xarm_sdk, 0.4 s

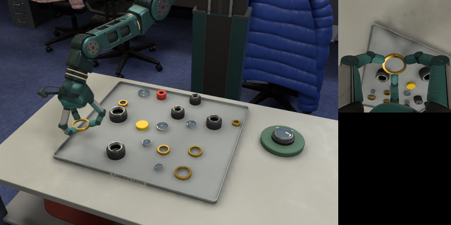R 668 -234 73, 2 0 -100, -99 16 -2, 46, tips 0 -32 138, 27 16 137, -26 15 136. Base. Camera 1368 308 755, -75 -28 -60, -34 94 -1
arm.set_servo_cartesian([668.2, -233.7, 72.8, -178.9, 0.1, -99.0])
arm.set_gripper_position(264)
arm.move_thumb(0.0, -32.1, 138.0)
arm.move_index(27.3, 15.8, 136.7)
arm.move_middle(-26.0, 15.0, 136.0)
base.move(0.0, 0.0, 0.0)

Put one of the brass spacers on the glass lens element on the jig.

arm.set_servo_cartesian([656.8, -201.4, 108.3, -178.9, 0.2, -95.7])
arm.set_gripper_position(178)
arm.move_thumb(0.0, -12.7, 128.8)
arm.move_index(4.3, 0.8, 120.7)
arm.move_middle(-4.3, 2.2, 122.2)
